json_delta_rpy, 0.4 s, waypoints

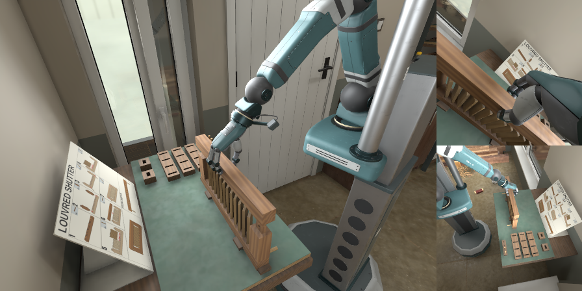R 188 525 229, 0 0 -100, 26 96 0, 32, tips 14 22 124, 22 69 126, 4 69 125. Base. Camera -226 881 649, 66 -53 -53, -65 -76 -5

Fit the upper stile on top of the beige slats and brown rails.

{"arm": {"position": {"x": -0.2, "y": 0.4, "z": -2.1}, "rotation": {"roll": 0.0, "pitch": 0.6, "yaw": -0.6}, "grip": 0.17, "thumb": {"thumb_x": 3.9, "thumb_y": 35.0, "thumb_z": -13.0}, "index": {"index_x": -1.2, "index_y": -22.9, "index_z": -8.0}, "middle": {"middle_x": 0.1, "middle_y": -13.0, "middle_z": -5.0}}}
